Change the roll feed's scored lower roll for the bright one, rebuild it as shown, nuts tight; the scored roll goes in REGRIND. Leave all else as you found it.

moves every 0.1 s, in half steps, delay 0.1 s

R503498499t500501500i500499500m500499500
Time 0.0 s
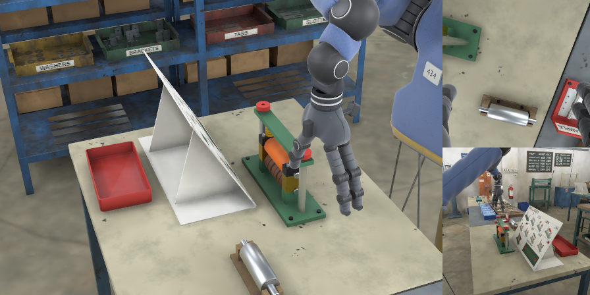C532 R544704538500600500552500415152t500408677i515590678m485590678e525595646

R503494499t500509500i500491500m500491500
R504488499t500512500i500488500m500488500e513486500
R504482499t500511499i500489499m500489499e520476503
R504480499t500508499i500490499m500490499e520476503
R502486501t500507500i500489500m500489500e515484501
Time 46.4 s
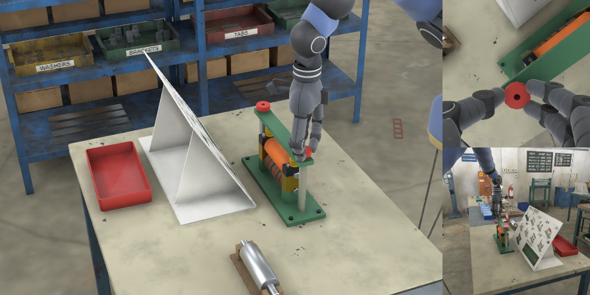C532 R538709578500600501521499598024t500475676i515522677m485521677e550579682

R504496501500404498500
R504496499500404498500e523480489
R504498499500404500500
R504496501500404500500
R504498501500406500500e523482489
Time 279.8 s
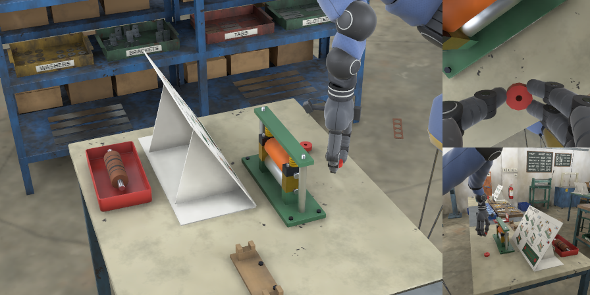C532 R561733605499600500523500597024t500477676i515522677m485524678e531602700

R494452488502464500500
R493454484502464500500
R490456481500464500500
R484460480500464500500
R482460478500464500500e517480498
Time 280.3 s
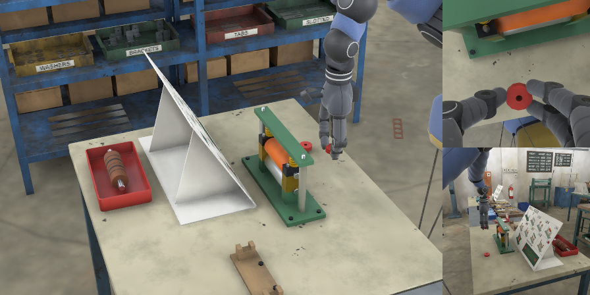C532 R558721601499600500488500599024t500477676i515522677m485525678e536596701

R483462476500464500500i500489497m500485495
R483464474500464502500
R481466473502464502500
R479466473502464500500
R479466473500464500500
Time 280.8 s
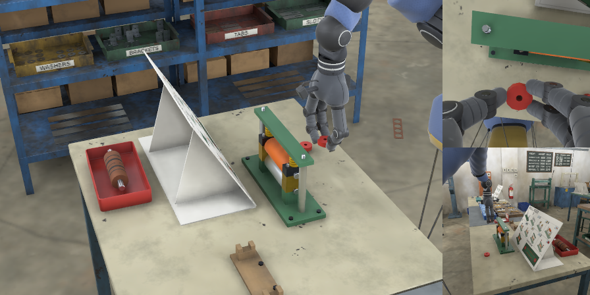C532 R552712594499600501454499589024t500477676i515521678m485525678e540590698

R479468473500464500500e513484487
R478470470500464500500e513482478
R477474466500464502500e510486476
R477478466500464502500e508490473
R475482466500464500500
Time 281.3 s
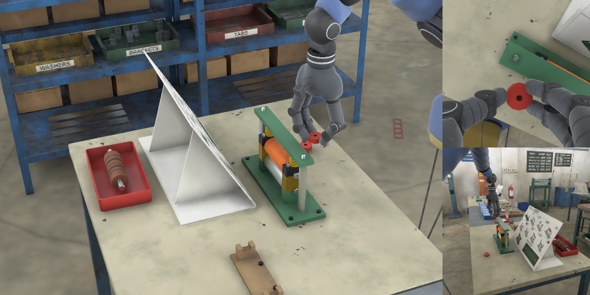C532 R545705585499600500427499568023t500477676i515520677m485525678e544585692

R473484465500464500500
R474490468500466502500
R483502476500472502500i500491497m500484494
R493514486500478502500
R499510494500488500500
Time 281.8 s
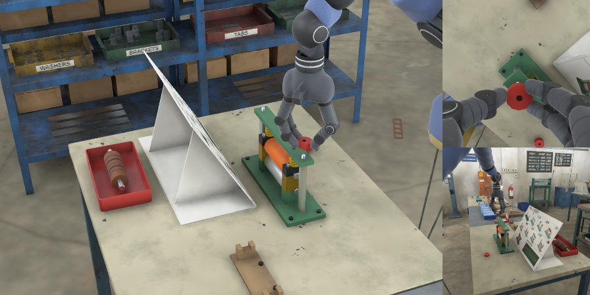C532 R539705578499600500410499544023t500477676i515520677m485525678e544585685

R502502498500496500500
hold
hold
hold
hold
R505506497
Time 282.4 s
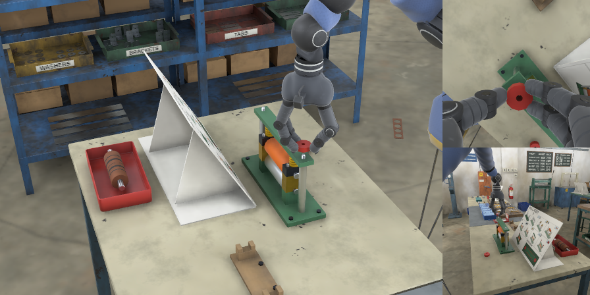C532 R539706578499600500409499542023t500477676i515520677m485525678e544585685

R507514497
R504516499
R502512498500506500500
R502508498500540500500e488514499
R502502498500576500500e485518503
